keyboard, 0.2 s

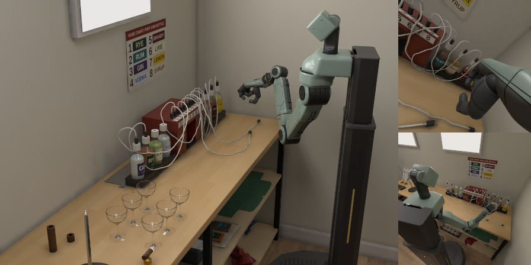R 269 941 2875, -21 96 17, -80 -26 54, 12, tips 22 34 129, 23 79 130, 7 53 90, -13 49 80. Base. Camera 1125, 0 37 93, 100 0 0

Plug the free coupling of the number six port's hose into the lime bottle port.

> d23 f21 w35 i2 q1 l4 x1
